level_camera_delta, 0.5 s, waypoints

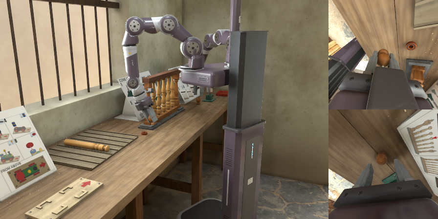R 260 482 2247, 0 100 1, -58 -1 82, 60. L -68 455 1498, 42 91 1, -60 26 75, 33. Base. Camera 1378, 0 26 97, 100 1 0

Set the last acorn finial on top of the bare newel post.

R500552494500500501490 L500500500500500500491 B500500500
